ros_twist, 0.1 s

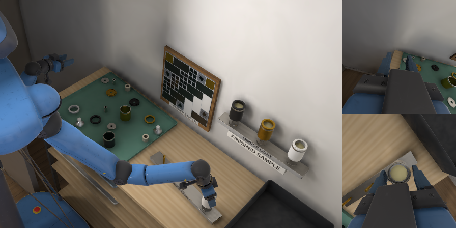R 475 -717 119, 26 -16 -95, -51 -86 0, 72. L 518 272 233, 94 12 -32, 12 -99 0, 42. Base. Camera -368 -1126 1573, 54 42 -73, 68 -73 8

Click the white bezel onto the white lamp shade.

right_twist: {linear: {x: 0.002, y: -0.001, z: 0.034}, angular: {x: 0.00, y: 0.00, z: 0.00}}
right_gripper: {position: 0.072}
left_twist: {linear: {x: 0.000, y: 0.000, z: 0.000}, angular: {x: 0.00, y: 0.00, z: 0.00}}
left_gripper: {position: 0.042}
cmd_vel: {linear: {x: 0.000, y: 0.000}, angular: {z: 0.00}}
